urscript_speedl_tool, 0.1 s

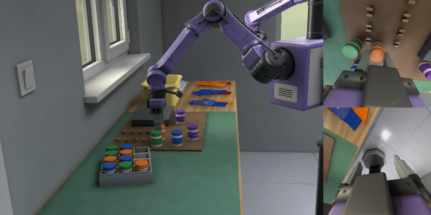R 448 363 2032, 0 100 0, 83 0 56, 94. L -36 532 1583, 0 100 0, 21 0 98, 42. Base. Camera 604, -1 28 96, 100 5 0

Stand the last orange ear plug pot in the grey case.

speedl(in_tool([0.000, 0.000, 0.000, 0.00, 0.00, 0.00]), a=5) # right
rq_move(0) # right
speedl(in_tool([0.004, 0.001, -0.005, 0.00, 0.03, 0.00]), a=5) # left
rq_move(169) # left
set_base([0.000, 0.000, 0.00])
